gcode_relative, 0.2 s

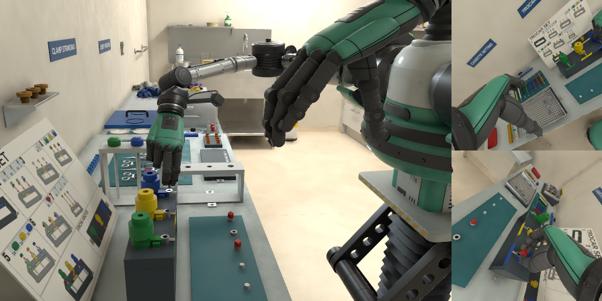R 510 -114 161, 14 -1 -99, 2 100 0, 10, tips 15 33 124, 24 59 125, 7 58 126, -10 42 56, -22 42 51. L 324 276 376, 0 0 -100, -100 0 0, 96, tips 15 12 123, 21 -106 124, 4 -106 125, -13 -107 122, -28 -104 102. Base. Camera 476 653 483, -11 -94 -32, -99 11 2

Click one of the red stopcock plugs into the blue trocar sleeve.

T1 G91 G1 X0.1 Y-0.8 Z-10.2 A0.0 B0.0 C-0.2 S0.0
